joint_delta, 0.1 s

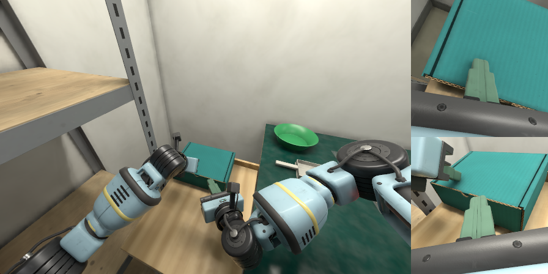R joints 114 27 -121 126 -9 -90 114, 525 -73 103, 95 15 -26, 16 -99 1, 0. L joints 80 9 -52 91 21 -79 35, 640 -2 88, 64 -24 -73, -35 -94 0, 0. Torso joints 358. Base. Head -8 36. Camera 217 -12 525, 80 -11 -59, -14 -99 0

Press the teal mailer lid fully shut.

R500500500500500500500504 L503499501501503495499500 B500500500
